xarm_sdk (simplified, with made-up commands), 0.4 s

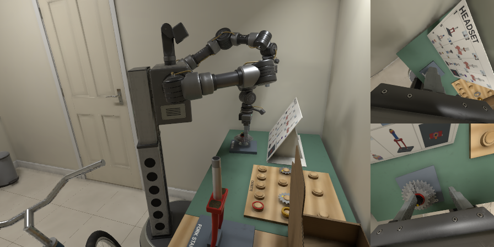R 453 -26 890, 0 0 -100, -41 -91 0, 80. L 630 141 1124, 0 0 -100, 30 -95 1, 0. Base. Camera 79 -1183 1390, 2 94 -33, 100 -5 -8
right.set_servo_cartesian([453.0, -25.9, 890.3, -179.9, -0.1, -23.9])
right.set_gripper_position(619)
left.set_servo_cartesian([630.4, 140.6, 1124.1, 179.7, -0.2, 17.5])
left.set_gripper_position(0)
base.move(0.0, 0.0, 0.0)

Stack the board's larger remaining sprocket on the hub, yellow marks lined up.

right.set_servo_cartesian([457.9, -128.1, 887.7, -180.2, 0.3, -33.4])
left.set_servo_cartesian([630.8, 139.8, 1123.9, 179.8, -0.2, 17.5])
